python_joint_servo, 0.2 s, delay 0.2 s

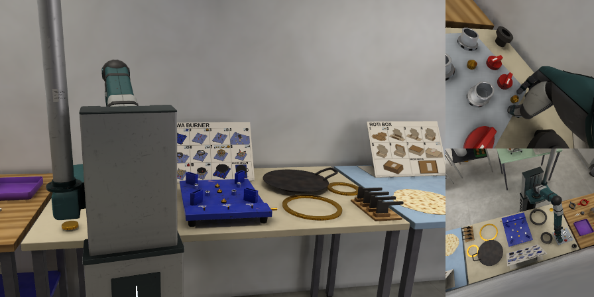R joints -3 56 98 -10 0, 666 42 845, 0 0 -100, 100 4 0, 20, tips 15 23 125, 15 71 125, 6 43 74. Torso joints 708. Base. Camera -1115 62 1464, 92 -29 -26, -29 -96 3
arm.servo_j([-0.044, 0.969, 1.706, -0.177, -0.001])
arm.gripper.move(0.020)
arm.move_thumb(0.015, 0.023, 0.125)
arm.move_index(0.015, 0.071, 0.125)
arm.move_middle(0.006, 0.043, 0.074)
torso.move(0.708)
base.move(0.000, 0.000, 0.000)

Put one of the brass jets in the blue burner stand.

arm.servo_j([-0.043, 0.971, 1.706, -0.181, -0.002])
arm.gripper.move(0.009)
arm.move_thumb(0.015, 0.031, 0.124)
arm.move_index(0.015, 0.065, 0.125)
